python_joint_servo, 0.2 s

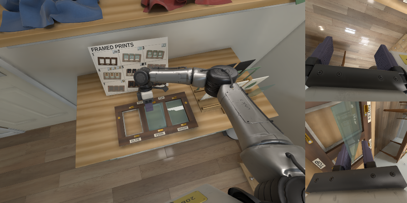R joints 69 24 -90 84 109 -96 -24, 439 -81 928, -64 7 -77, -76 9 64, 26. L joints 35 131 -11 139 134 -84 29, 220 380 1282, 0 0 -100, 0 -100 0, 94. Torso joints 475. Base. Head -20 66. Camera 216 -20 1521, 38 -14 -91, -34 -94 0
right.servo_j([1.211, 0.421, -1.574, 1.465, 1.900, -1.670, -0.412])
right.gripper.move(0.026)
left.servo_j([0.617, 2.294, -0.191, 2.427, 2.345, -1.460, 0.510])
left.gripper.move(0.094)
torso.move(0.475)
base.move(0.000, 0.000, 0.000)
head.move(-0.348, 1.151)

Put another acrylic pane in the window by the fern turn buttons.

right.servo_j([1.174, 0.381, -1.581, 1.344, 1.861, -1.668, -0.499])
left.servo_j([0.618, 2.293, -0.192, 2.428, 2.344, -1.459, 0.510])
